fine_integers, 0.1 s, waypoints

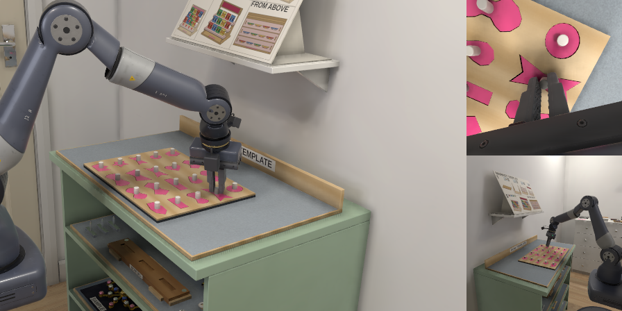R 558 -139 38, 20 17 -96, 64 -76 0, 12. Base. Camera -185 -1150 568, 58 74 -34, 80 -60 5
55839,-13941,3779,-28395,-10359,-3838,1166,0,0,0

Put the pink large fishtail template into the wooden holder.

55875,-13906,3734,-28470,-10230,-3849,2220,82,67,-1
